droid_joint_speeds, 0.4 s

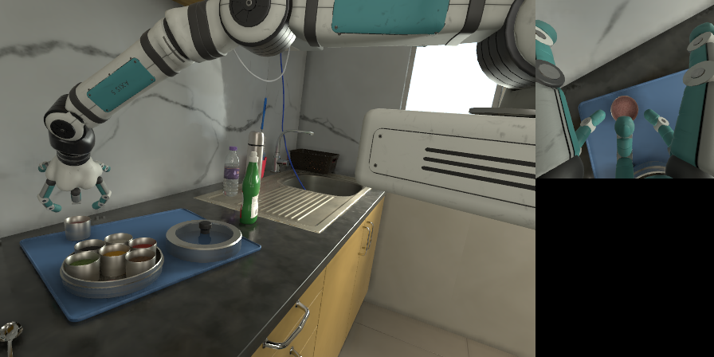R joints -29 81 41 142 -38 33, 828 315 947, 54 -14 -83, -79 -41 -45, 104, tips 0 -118 127, 112 -36 130, 24 33 147, 12 -17 93, -39 -12 147. Torso joints 854. Base. Camera 7 502 1204, 68 -70 -22, -70 -71 9

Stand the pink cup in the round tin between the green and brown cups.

[0.00, 0.06, -0.07, 0.00, -0.01, -0.01, 0.34, 0.000, 0.000, 0.000, 0.000, 0.000, 0.000, 0.000, 0.000, 0.000, 0.000, 0.000, 0.000, 0.000, 0.000, 0.000, 0.000, 0.000, 0.000, 0.000]
